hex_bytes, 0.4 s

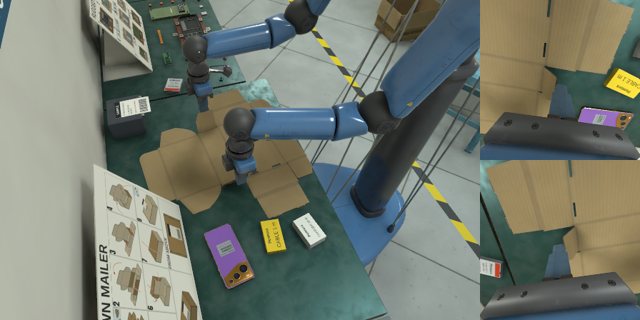R -134 798 830, 0 100 1, 39 1 -92, 0. L -10 799 542, 0 100 -1, 39 -1 -92, 0. Base. Camera 870, -1 80 61, 100 2 0

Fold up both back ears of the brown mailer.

7FDAE18A9633802808FFF7FB51A8A89BF8037F9FF1800800800
